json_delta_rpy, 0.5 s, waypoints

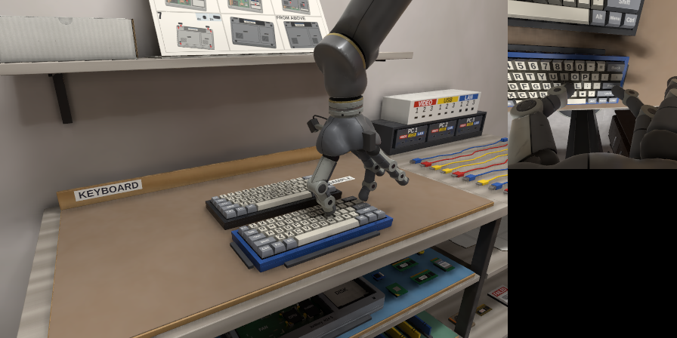R 446 -218 68, -4 -11 -99, -37 -92 12, 66, tips 0 -44 173, 30 124 157, 0 46 177, -30 125 157. Base. Camera 203 349 352, 61 -71 -35, -76 -65 -2

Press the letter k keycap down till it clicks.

{"arm": {"position": {"x": -1.4, "y": -2.6, "z": -20.1}, "rotation": {"roll": -1.2, "pitch": 0.9, "yaw": -0.3}, "grip": 0.49, "thumb": {"thumb_x": 0.0, "thumb_y": -8.2, "thumb_z": 3.2}, "index": {"index_x": 0.0, "index_y": -0.7, "index_z": 0.2}, "middle": {"middle_x": 0.0, "middle_y": -0.1, "middle_z": 0.1}, "ring": {"ring_x": 0.0, "ring_y": -0.1, "ring_z": 0.1}}}
